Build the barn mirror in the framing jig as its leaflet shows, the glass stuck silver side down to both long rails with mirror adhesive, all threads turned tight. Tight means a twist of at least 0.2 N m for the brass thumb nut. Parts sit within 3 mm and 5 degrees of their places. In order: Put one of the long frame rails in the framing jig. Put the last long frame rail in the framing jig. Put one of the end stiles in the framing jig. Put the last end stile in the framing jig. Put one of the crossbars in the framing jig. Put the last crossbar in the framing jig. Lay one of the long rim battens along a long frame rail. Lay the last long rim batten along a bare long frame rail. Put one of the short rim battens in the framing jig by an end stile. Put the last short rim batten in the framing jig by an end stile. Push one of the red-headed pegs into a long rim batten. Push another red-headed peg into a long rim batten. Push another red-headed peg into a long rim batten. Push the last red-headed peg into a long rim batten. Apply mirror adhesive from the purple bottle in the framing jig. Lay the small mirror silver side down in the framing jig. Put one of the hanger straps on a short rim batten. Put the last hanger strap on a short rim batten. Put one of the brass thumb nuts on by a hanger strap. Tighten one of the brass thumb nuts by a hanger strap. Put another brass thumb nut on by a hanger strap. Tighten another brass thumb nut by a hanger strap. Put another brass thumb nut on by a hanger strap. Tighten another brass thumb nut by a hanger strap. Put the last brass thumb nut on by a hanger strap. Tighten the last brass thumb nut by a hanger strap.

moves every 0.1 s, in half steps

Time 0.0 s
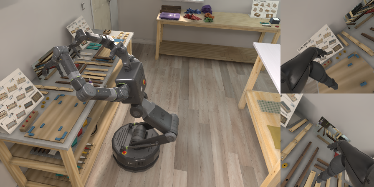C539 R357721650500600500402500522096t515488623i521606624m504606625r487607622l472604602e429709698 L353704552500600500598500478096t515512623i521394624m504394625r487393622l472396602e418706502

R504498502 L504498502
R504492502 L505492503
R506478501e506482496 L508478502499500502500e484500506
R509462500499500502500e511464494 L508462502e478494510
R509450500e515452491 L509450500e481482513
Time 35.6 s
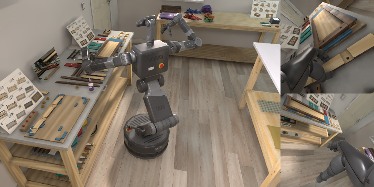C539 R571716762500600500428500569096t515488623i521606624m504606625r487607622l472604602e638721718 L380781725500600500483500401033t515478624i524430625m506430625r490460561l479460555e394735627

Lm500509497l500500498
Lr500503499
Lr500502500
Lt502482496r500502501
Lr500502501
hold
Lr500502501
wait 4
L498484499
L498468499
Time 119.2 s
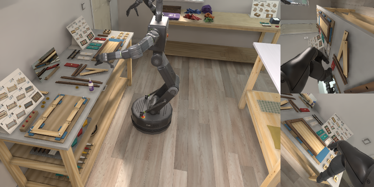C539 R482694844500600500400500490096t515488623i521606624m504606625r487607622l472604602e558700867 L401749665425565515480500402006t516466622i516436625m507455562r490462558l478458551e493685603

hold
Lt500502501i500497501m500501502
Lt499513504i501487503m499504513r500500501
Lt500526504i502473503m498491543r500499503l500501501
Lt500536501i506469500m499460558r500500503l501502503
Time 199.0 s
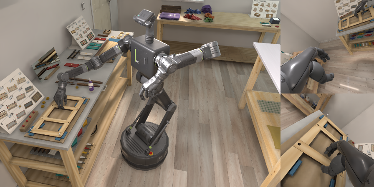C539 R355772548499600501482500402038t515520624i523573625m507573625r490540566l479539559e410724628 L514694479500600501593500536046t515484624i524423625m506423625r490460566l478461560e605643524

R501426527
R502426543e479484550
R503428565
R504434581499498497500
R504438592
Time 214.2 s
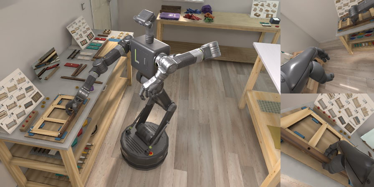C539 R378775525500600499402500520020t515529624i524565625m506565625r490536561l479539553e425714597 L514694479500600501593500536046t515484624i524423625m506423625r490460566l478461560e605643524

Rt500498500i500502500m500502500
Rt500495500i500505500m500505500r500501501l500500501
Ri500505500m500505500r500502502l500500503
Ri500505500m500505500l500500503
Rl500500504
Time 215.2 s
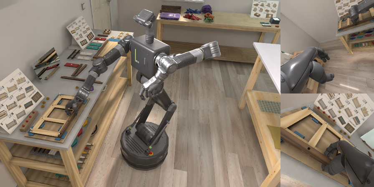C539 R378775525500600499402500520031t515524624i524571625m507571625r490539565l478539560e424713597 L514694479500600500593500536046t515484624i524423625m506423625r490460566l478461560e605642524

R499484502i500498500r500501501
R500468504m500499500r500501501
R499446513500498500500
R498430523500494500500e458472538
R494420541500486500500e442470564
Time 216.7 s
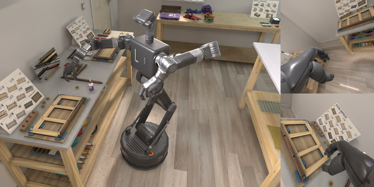C539 R373727569500600499406500466030t515524624i523569625m506569626r490540566l478539560e399696655 L514694480500600501593500536046t515484624i524423625m506423625r490460566l478461560e605643524

R488454602501464498500
R488472607500462500500
R487488609500462500500
R488510607501462498500
R489526605501464498500
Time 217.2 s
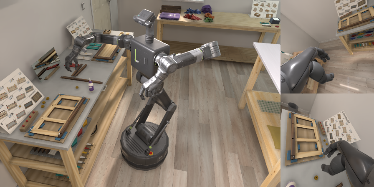C539 R370722599501600499425500434030t515524624i523569625m506569626r490540566l478539560e407694686 L514694480500600500593500536046t515484624i524423625m506423625r490460566l478461560e605643524

R489542601500464500500
R489552596500466500500
R489560592500466500500
R489562592500468500500
R489562592500468500500
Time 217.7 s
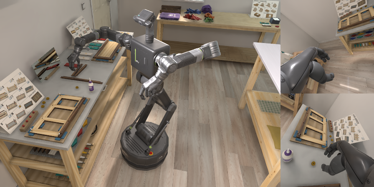C539 R368737624500600499448500415030t515524624i523569625m506569626r490540566l478539560e422691708 L514694480500600500593500536046t515484624i524423625m506423625r490460566l478461560e605643524

R489564592502466501500
R490562590502466501500
R491564586500468500500
R492570575500472500500
R492572556500478500500
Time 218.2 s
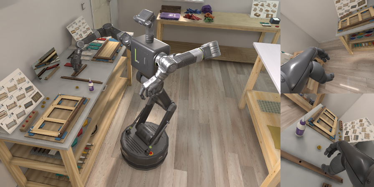C539 R365755647500600500473500404030t515524624i523569625m506569626r490540566l478539560e429687715 L514694480500600500593500536046t515484624i524423625m506423625r490460566l478461560e605643524

R496564533502486501500
R497548512502494501500
R499524502
hold
hold
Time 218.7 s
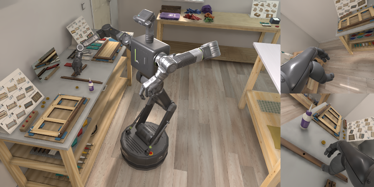C539 R365763650500600500477500403030t515524624i523569625m506569626r490540566l478539560e428688714 L514694480500600500593500536046t515484624i524423625m506423625r490460566l478461560e605643524

hold
hold
R499500497
R498500495
R499502493
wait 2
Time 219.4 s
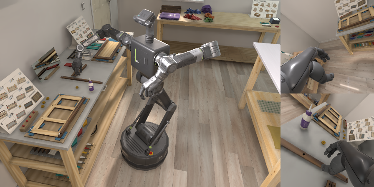C539 R365763649500600500477500403030t515524624i523569625m506569626r490540566l478539560e427689713 L514694480500600500593500536046t515484624i524423625m506423625r490460566l478461560e605643524

R499502497
R499514497
R499532497
R501550498
R501560498
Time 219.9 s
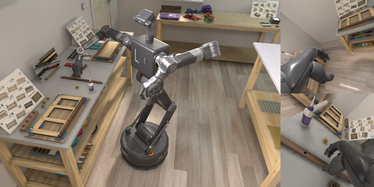C539 R365771649500600500477500403030t515524624i523569625m506569626r490540566l478539560e426691712 L514694480500600500593500536046t515484624i524423625m506423625r490460566l478461560e605643524

R501556498
R498542499
R498528499
R501518498
R501510498
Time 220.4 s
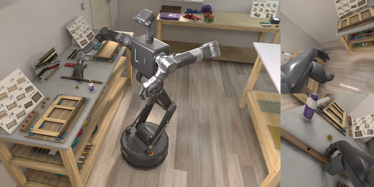C539 R365781649500600500477500403030t515524624i523569625m506569626r490540566l478539560e424694709 L514694480500600500593500536046t515484624i524423625m506423625r490460566l478461560e605643524

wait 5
R500496500
hold
hold
hold
Rt500505500i500496500m500494500
hold
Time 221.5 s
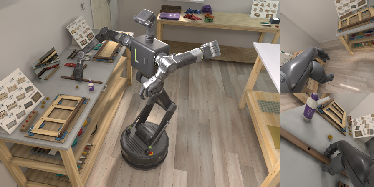C539 R365781649500600500477500403028t515525624i524568625m506568626r490540566l478539560e424694710 L514694480500600500593500536046t515484624i524423625m506423625r490460566l478461560e605643524

Rt500505500i500496500m500494499
Rt500504500i500496500m500494499
Rt500499500i500496500m500499500
Ri500496500
Rt501504499i500499500m500498499
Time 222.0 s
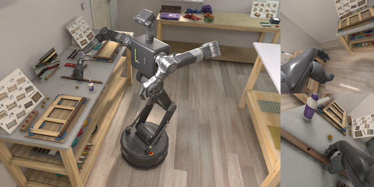C539 R365781649500600500477500403020t515528625i524563625m506563626r490540566l478539560e424694709 L514694480500600500593500536046t515484624i524423625m506423625r490460566l478461560e605643524

Rt501512497i500498499m500495498r500501498l500500498
Rt502518495i499495498m500492497r500500497l501500497
Rt502519494i499493497m500491496r500500497
Rt501517495r500500497l501501497
R499498497r500500497
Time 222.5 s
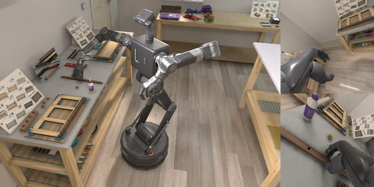C539 R365781649500600500477500403017t515531624i524563625m506562625r491540562l479539556e424694709 L514694480500600500593500536046t515484624i524423625m506423625r490460566l478461560e605643524

Rr500500497l500500498
Ri499493498r500500497l500500498
hold
Rr499498500l500501498
hold
hold
Rr500498501
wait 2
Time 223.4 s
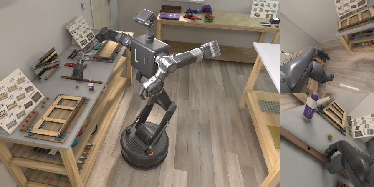C539 R365781649500600500477500403017t515531624i524563625m506562625r490536560l479541552e424694709 L514694480500600500593500536046t515484624i524423625m506423625r490460566l478461560e605643524

hold
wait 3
R501484498
R501468498
R499448497
R499436497
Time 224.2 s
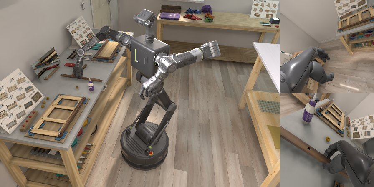C539 R365773649500600500477500403017t515531624i524563625m506562625r490536560l479541552e425692711 L514694480500600500593500536046t515484624i524423625m506423625r490460566l478461560e605643524

R499422493
R501416489500504500500
R500410480498508499500
R499404473499510497500
R497398468501512498500
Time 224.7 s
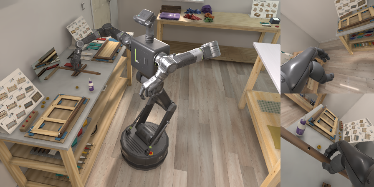C539 R365750645500600500472500404017t515531624i524563625m506562625r490536560l479541552e429687714 L514694480500600500593500536046t515484624i524423625m506423625r490460566l478461560e605643524

R497394463500514500500
R499394460500516500500
R499394460500516500500
R499396460500516500500
R497394459500516500500
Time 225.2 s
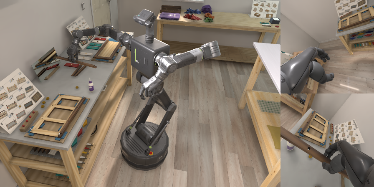C539 R365722635500600500458500409017t515531624i524563625m506562625r490536560l479541552e427687713 L514694480500600500593500536046t515484624i524423625m506423625r490460566l478461560e605643524

R499394460501516498500
R498394462501516498500e458502457 Le502500501
R498394462500516500500
R498396462500514500500
R500418467500512500500
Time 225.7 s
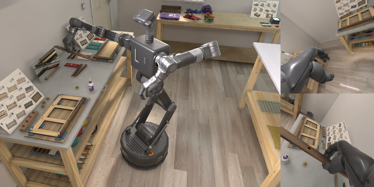C539 R364697626500600500447500415017t515531624i524563625m506562625r490536560l479541552e415688701 L514694480500600500593500536046t515484624i524423625m506423625r490460566l478461560e605643524

R497440477500510500500
R499466488
R500488496
hold
hold
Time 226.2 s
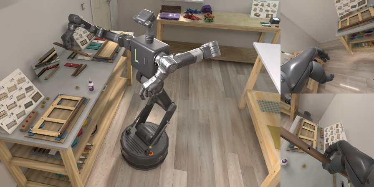C539 R364689623500600500443500418017t515531624i524563625m506562625r490536560l479541552e412686695 L514694480500600500593500536046t515484624i524423625m506423625r490460566l478461560e605643524

hold
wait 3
R500500500
hold
hold
hold
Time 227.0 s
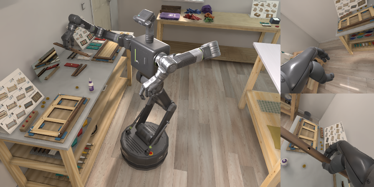C539 R364689623500600499443500418017t515531624i524563625m506562625r490536560l479541552e412686695 L514694480500600500593500536046t515484624i524423625m506423625r490460566l478461560e605643524

B504499500
B514495500
B529489499
B542484499
B550481499
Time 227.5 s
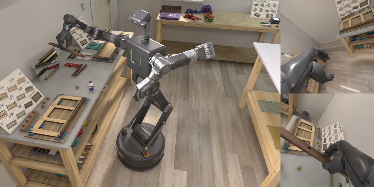C539 R352689619500600499443500418017t515531624i524563625m506562625r490536560l479541552e401686691 L501694475499600500593501536046t515484624i524423625m506423625r490460566l478461560e593642519

B553480499
B550481499
B541485499
B528490499
B512495499
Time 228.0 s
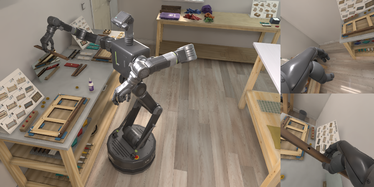C539 R328690612501600500443500418017t515531624i524563625m506562625r490536560l479541552e378686685 L477694468501600501593499536046t515484624i524423625m506423625r490460566l478461560e571643512

R514490502501500503500
hold
R503498499
hold
hold
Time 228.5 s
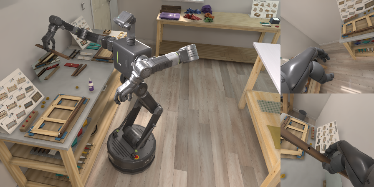C539 R330689613500600500442500418017t515531624i524563625m506562625r490536560l479541552e377686685 L479694469500600500593500535046t515484624i524423625m506423625r490460566l478461560e570643512

hold
hold
hold
hold
hold
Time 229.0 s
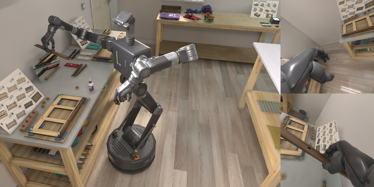C539 R329689613500600500442500418017t515531624i524563625m506562625r490536560l479541552e377686685 L478694469500600500593500535046t515484624i524423625m506423625r490460566l478461560e569643512

R499512482500506500500
R498530462500516500500
R497548439500524500500
R496560423500530500500
R496566417500534500500
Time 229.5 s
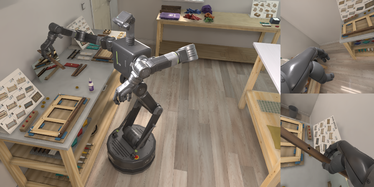C539 R329699602500600500430500428017t515531624i524563625m506562625r490536560l479541552e374689680 L478694469500600500593500535046t515484624i524423625m506423625r490460566l478461560e570643512

R498566418500536500500
R498566418500536500500
R498566418500534500500
R497566420502534501500
R497566420501534503500
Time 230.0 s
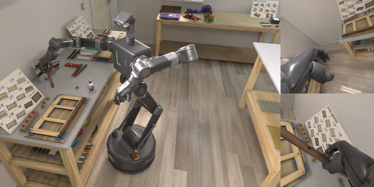C539 R328718578501600501410501457017t515531624i524563625m506562625r490536560l479541552e367695663 L478694469500600500593500535046t515484624i524423625m506423625r490460566l478461560e570643512

R496566417499534502500e483522417
R497568420500536500500
R498566418500536500500
R497566420499534502500
R497566420499534502500
